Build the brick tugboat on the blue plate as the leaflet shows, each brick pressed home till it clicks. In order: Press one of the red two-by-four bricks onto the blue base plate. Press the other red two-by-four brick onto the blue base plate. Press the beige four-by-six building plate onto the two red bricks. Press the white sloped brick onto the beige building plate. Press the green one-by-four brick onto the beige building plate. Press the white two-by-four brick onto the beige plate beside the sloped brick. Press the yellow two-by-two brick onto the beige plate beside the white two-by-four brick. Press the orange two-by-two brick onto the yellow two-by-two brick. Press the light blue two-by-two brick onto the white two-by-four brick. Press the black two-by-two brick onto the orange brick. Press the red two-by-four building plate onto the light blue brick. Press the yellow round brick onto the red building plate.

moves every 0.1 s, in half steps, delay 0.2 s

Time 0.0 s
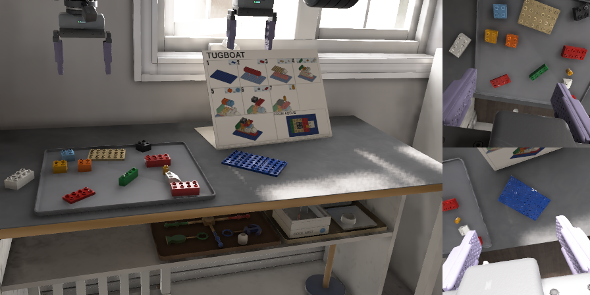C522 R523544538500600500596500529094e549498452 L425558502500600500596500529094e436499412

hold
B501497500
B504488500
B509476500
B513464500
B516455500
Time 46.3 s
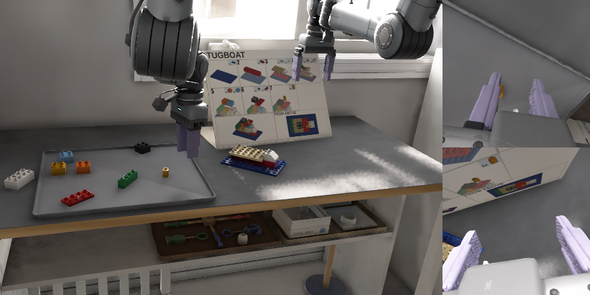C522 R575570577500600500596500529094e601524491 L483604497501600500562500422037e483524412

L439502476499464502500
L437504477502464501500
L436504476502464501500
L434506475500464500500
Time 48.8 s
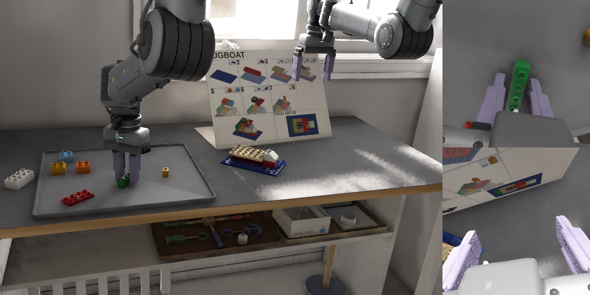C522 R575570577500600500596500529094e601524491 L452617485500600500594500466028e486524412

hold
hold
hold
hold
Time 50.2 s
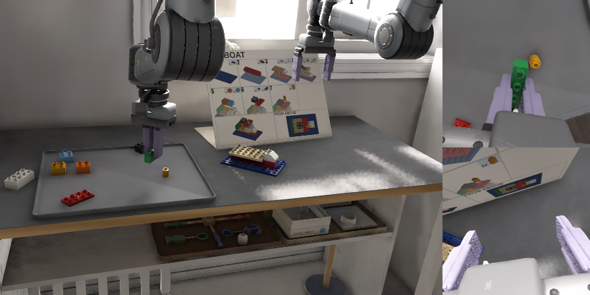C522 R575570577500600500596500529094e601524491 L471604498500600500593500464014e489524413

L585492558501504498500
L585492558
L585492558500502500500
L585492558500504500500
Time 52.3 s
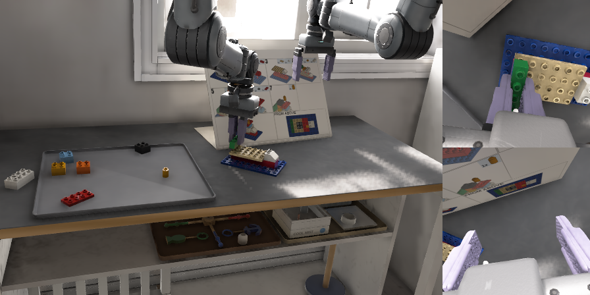C522 R575570577500600500596500529094e601524491 L518608530500600500591500459014e492526448

L500504500
hold
hold
L503502500500502500500
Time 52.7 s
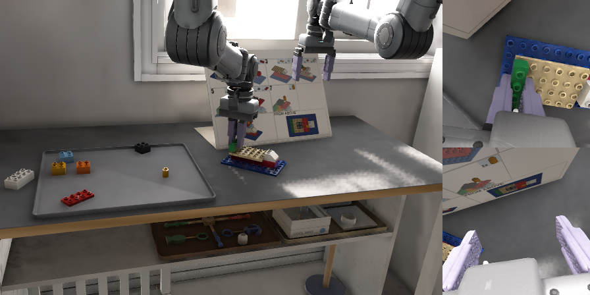C522 R575570577500600500596500529094e601524491 L518609530500600500591500459014e492526448

L506502500
L505508497
L501512496
L500520494
L499524492
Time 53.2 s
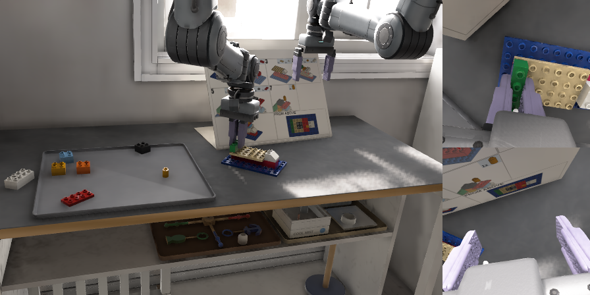C522 R575570577500600500596500529094e601524491 L519610530500600500591500459014e492526449

L499522492
hold
hold
L498512496
L498502499500500500510
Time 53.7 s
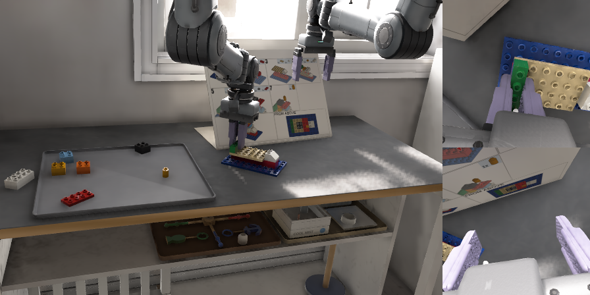C522 R575570577500600500596500529094e601524490 L519610530500600500591500459014e492526449

L498500499
hold
hold
hold
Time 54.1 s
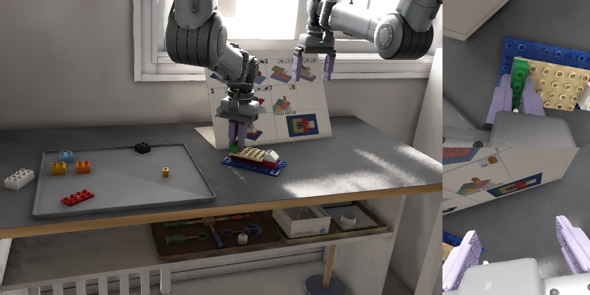C522 R575570577500600500596500529094e601524491 L519610530500600500591500459024e492526449

hold
L499496502
L499482502
L494466498
L469460487500496500500
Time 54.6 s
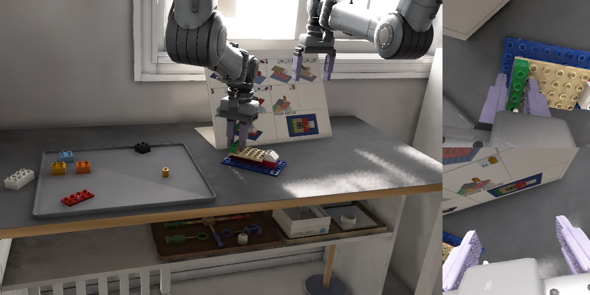C522 R575570577500600500596500529094e601524491 L519608530500600500591500459024e492526448

L442462476499490502500
L423476470499480502500
L417492468500472500540
L417502468500466500540
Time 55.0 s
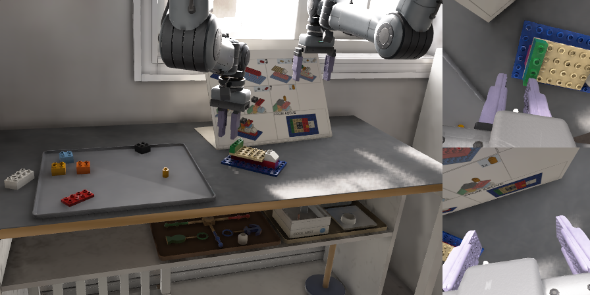C522 R575570577500600500596500529094e601524491 L508601526500600500594500466024e489527439

L418504469500464500540
L418504469500464500540
L420504467500464500540
L421506469500464500536
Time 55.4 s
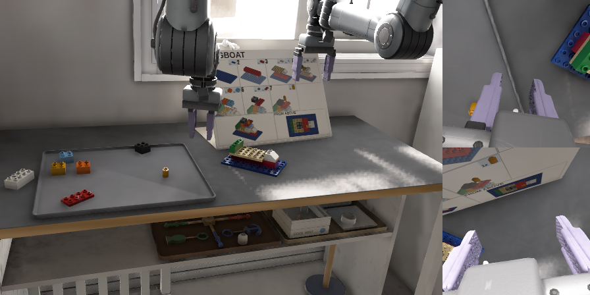C522 R575570577500600500596500529094e601524491 L489601519500600500600500492050e489527430

L420506470499464502500
L420504470499464502500
L420502467500466500500
L420504467500464500500
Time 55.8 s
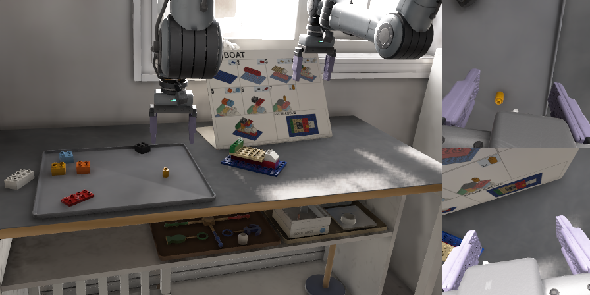C522 R575570577500600500596500529094e601524491 L472602512500600500598500520086e491527426

L420504470500464500500
L420504470500464503500
L418504469500464503500
L418504469500466500500
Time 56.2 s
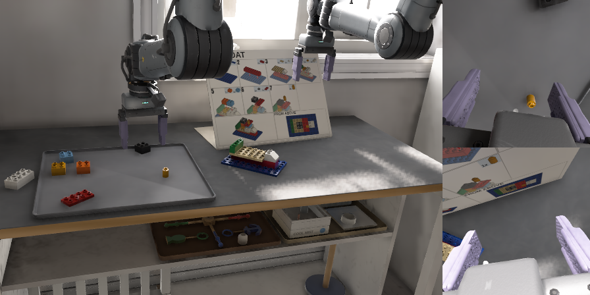C522 R575570577500600500596500529094e601524491 L454603505500600500589500546086e494527426

L420504470500466500500
L421504469499464502500
L421502469499464502500
L418504469500464500500
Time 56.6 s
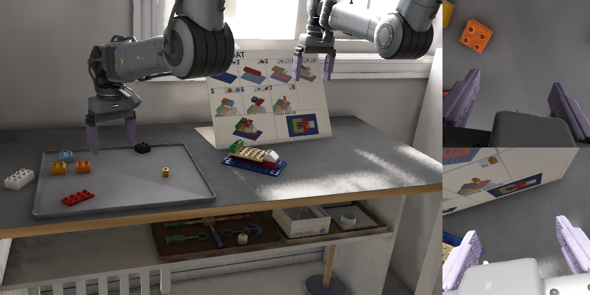C522 R575570577500600500596500529094e601524490 L436604498500600500573500568086e493527431

L418504469500464500500
L420502470499464502500
L418502469499464502500
L418504469500466500500
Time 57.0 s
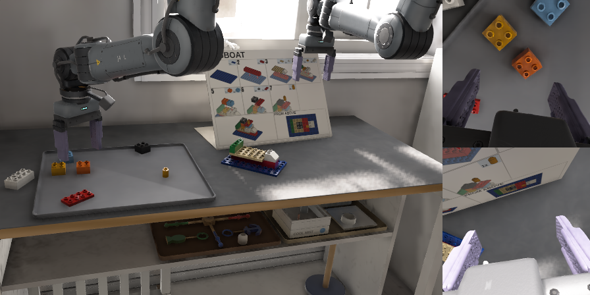C522 R575570577500600500596500529094e601524490 L418605491500600500551500586086e487527437

L420504467500466500500
L417506468499468502500
L417512468499472502500
L433518474502480501500
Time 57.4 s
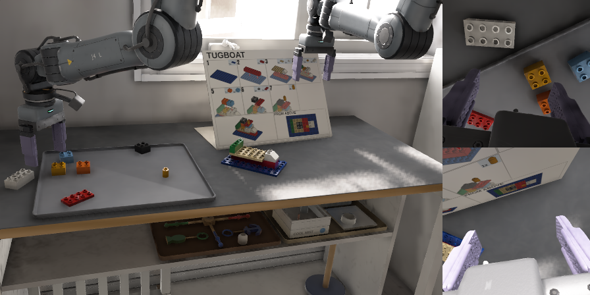C522 R575570577500600500596500529094e601524490 L400606484500600500528500596086e476525443

L453522481
L478520492500498500500
L491512498
L500506500
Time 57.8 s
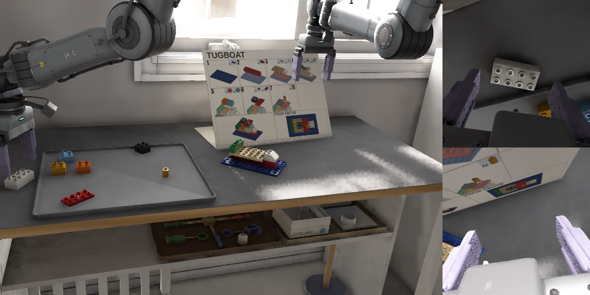C522 R575570577500600500596500529094e601524490 L389610479501600500519499598086e467523446

hold
hold
L500500500
L500502500500500500490
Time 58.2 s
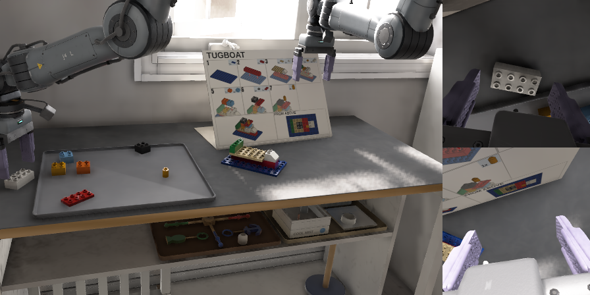C522 R575570577500600500596500529094e601524491 L389611479500600500518500598086e467523446

L503512500500502500500
L506520500500506500500
L506526500
L503528500500502500500
L503516500500502500500
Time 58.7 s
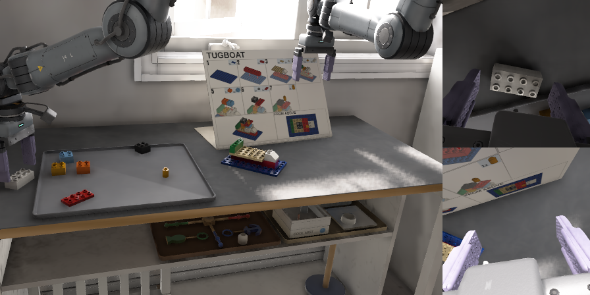C522 R575570577500600500596500529094e601524491 L390614479500600500521500598079e465522447

L500504500
hold
L499500502500500500460
L500498500500500500460
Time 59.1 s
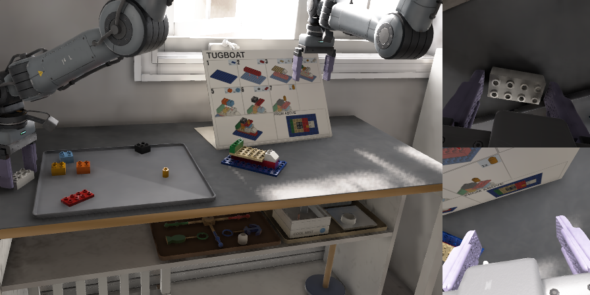C522 R575570577500600500596500529094e601524491 L390617479500600500522500598076e465522447

L500500500499500502460
L500500500500500500490
L500500500500500500490
L500500500500500500490
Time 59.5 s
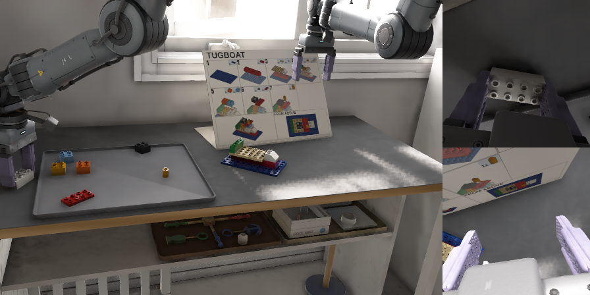C522 R575570577500600500596500529094e601524491 L390617479500600500522500598062e465522447

hold
hold
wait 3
L500482500
L504462501
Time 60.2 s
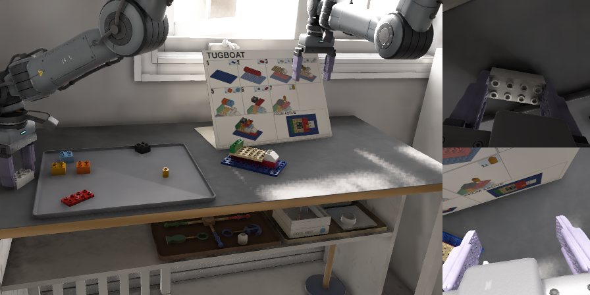C522 R575570577500600500596500529094e601524491 L390617479500600500522500598062e465522447

L527450508
L555446516
L581460523500502500500
L595478527500504500500
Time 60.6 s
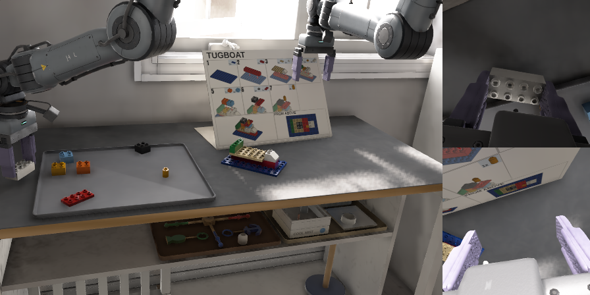C522 R575570577500600500596500529094e601524491 L394608481500600500522500598062e474525444

L601490530500504500500
L600494531498504499500
L600496531498504499500
L600496531501504498500
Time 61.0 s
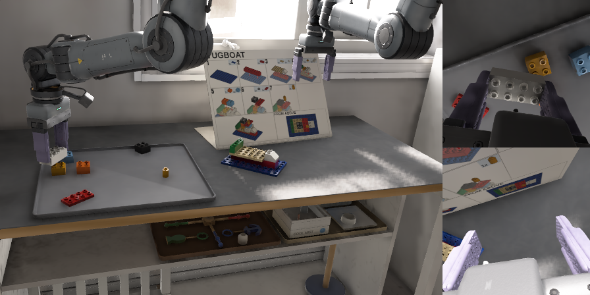C522 R575570577500600500596500529094e601524491 L415603487499600500524500597062e489527437

L601496530501504498500
L600496528500504500500
L599494530500506500500
L599494530
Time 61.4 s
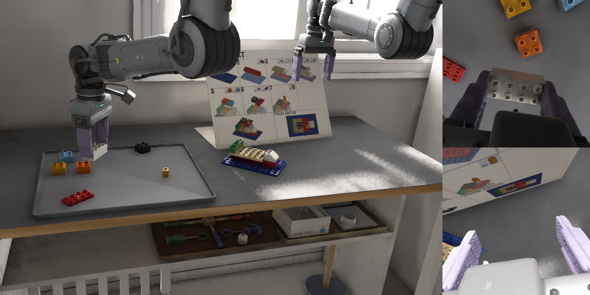C522 R575570577500600500596500529094e601524491 L437602493500600500528500596062e498526429

L600494531501504498500
L599496530500506500500
L599496530500506500500
L599494530
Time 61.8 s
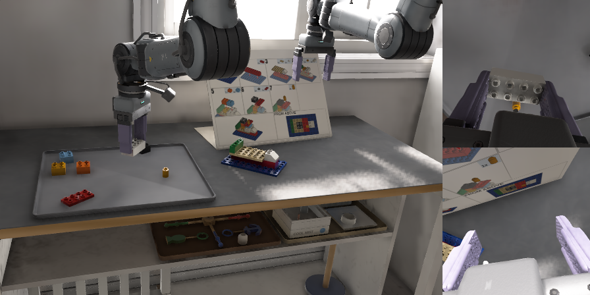C522 R575570577500600500596500529094e601524491 L456601499500600500530500595062e500526424

L600494531500504497500
L600494531498506499500
L600494531500504500500
L599496530500504500500
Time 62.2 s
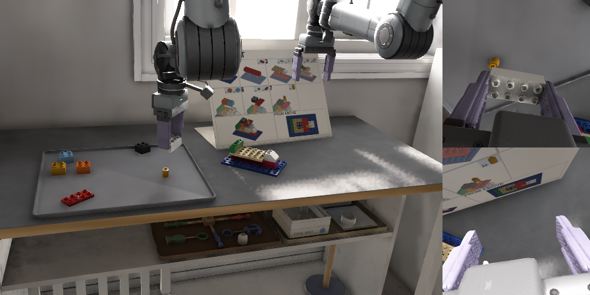C522 R575570577500600500596500529094e601524491 L481600507500600500534500594062e496526422

L599496530501506498500
L600494531
L600494531501504498500
L600494531498504499500
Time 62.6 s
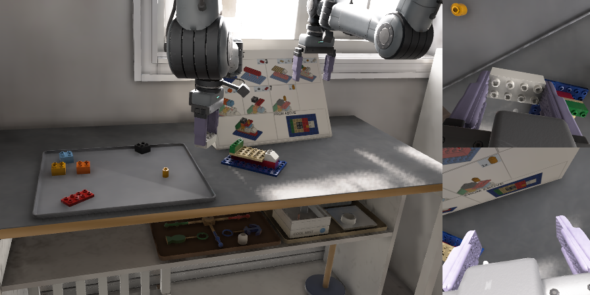C522 R575570577500600500596500529094e601524491 L503599513499600500538500593062e495527429

L599496530498504499500
L594502529500504500500
L577512522
L552518516
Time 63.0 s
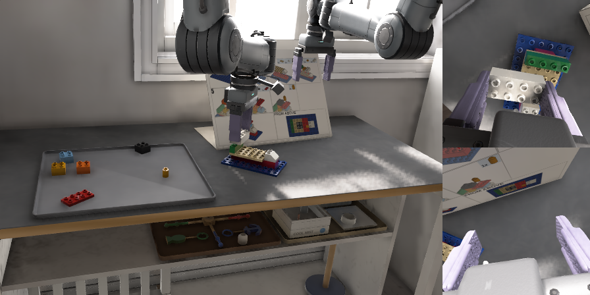C522 R575570577500600500596500529094e601524491 L525598520500600500540500592062e501526441

L526516507
L509512502
L500506500
hold
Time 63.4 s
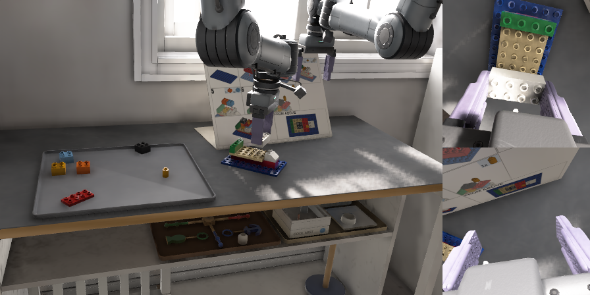C522 R575570577500600500596500529094e601524491 L535601523500600500541500591062e507525444

hold
Le490502496
Le480504496
L499500502e477504496
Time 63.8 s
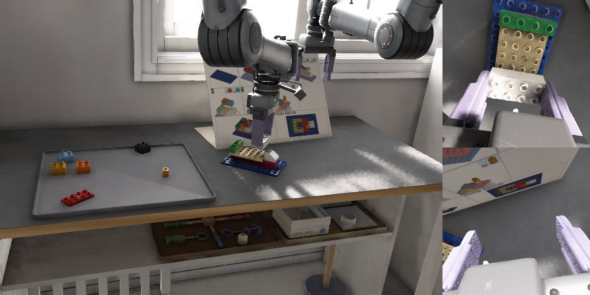C522 R575570577500600500596500529094e601524491 L535602523500600500541500591062e506525444

L499500502e480504496
L500504500e484502497
L500516500500502500500e494502498
L500524500e503500500
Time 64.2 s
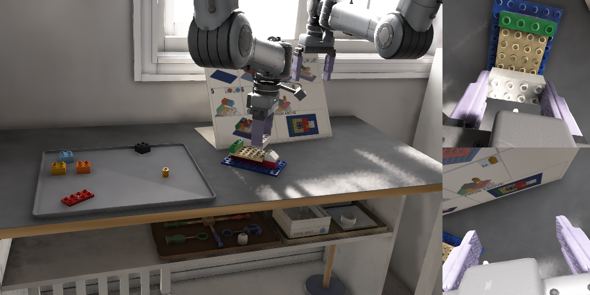C522 R575570577500600500596500529094e601524491 L535602523500600500541500591062e501526444

L504526498
L503522497
L501514498
L500508500
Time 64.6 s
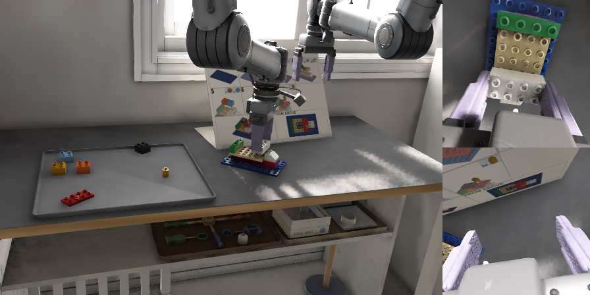C522 R575570577500600500596500529094e601524491 L535606523499600500541500591062e502526444

hold
hold
L500506497
L500514497
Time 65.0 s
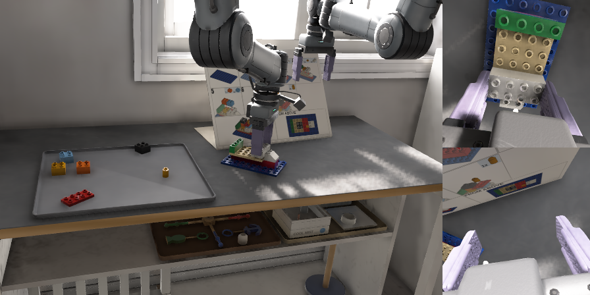C522 R575570577500600500596500529094e601524491 L535608523500600500541500591062e503525444

L498522496
L498528493
L498524493
L498524493500500500500
hold
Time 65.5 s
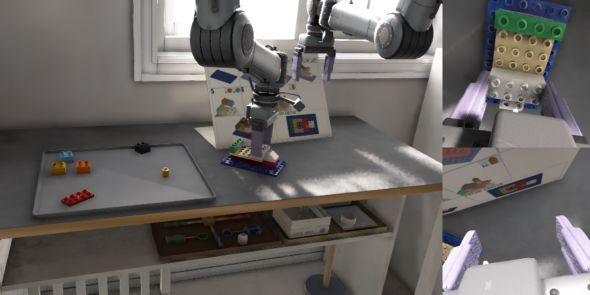C522 R575570577500600500596500529094e601524490 L535609523500600500541500591062e504525444

hold
L498512496
L498502499500500500510
L498500499
hold
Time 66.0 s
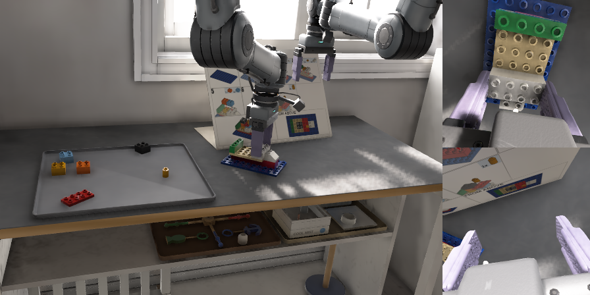C522 R575570577500600500596500529094e601524490 L535609523500600500541500591062e503525444

hold
L500496500
L498482499
L491466498
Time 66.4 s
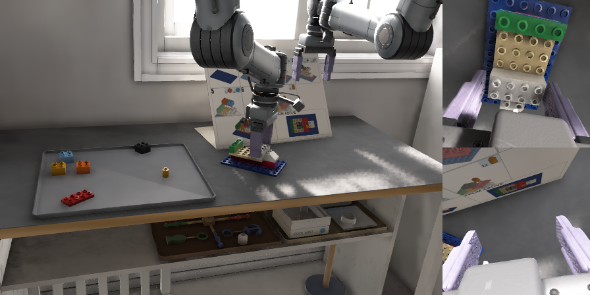C522 R575570577500600500596500529094e601524491 L535609523500600500541500591072e503525444

L464462493500502500500
L432466486500506500482
L409480479500512500500
L402494479500518500500
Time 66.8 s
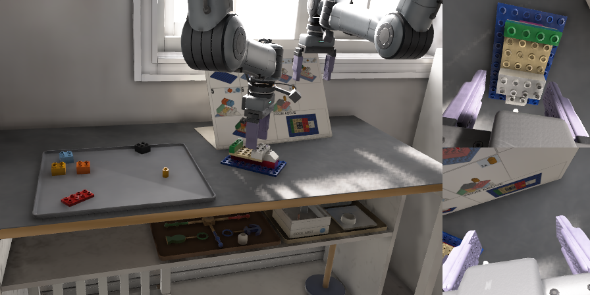C522 R575570577500600500596500529094e601524491 L527601521500600500543500590072e497527439

L399502476499520502500
L398506477499522502500
L398506477500522500500
L399504479500520500500
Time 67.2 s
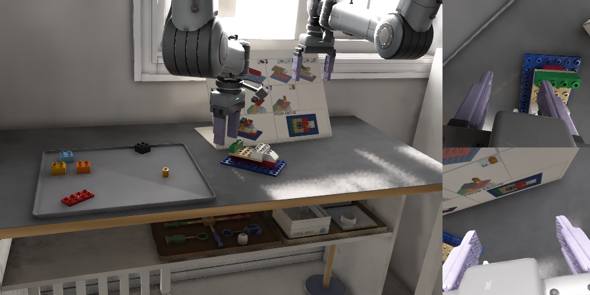C522 R575570577500600500596500529094e601524491 L505601516500600500557500582054e492527429

L399506476500520500500
L398506477500522500500
L399504479502522501500
L399504479502520501500
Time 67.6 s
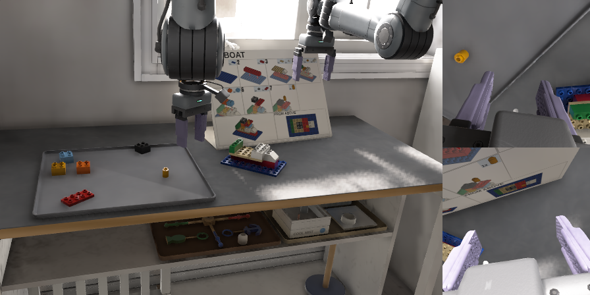C522 R575570577500600500596500529094e601524491 L482602511501600500569500572054e492526423

L399504476499520502500
L398504477499522502500
L399504479500522500500
L399506479500520500500
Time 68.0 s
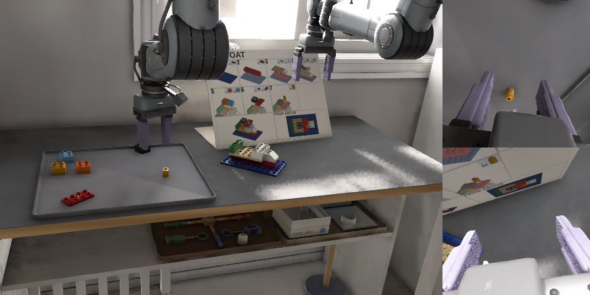C522 R575570577500600500596500529094e601524491 L460603506500600500580500560054e492526424

L399504479500520500500
L398504477499520502500
L398504477499520502500e451498523
L398504477500522500500e443496522
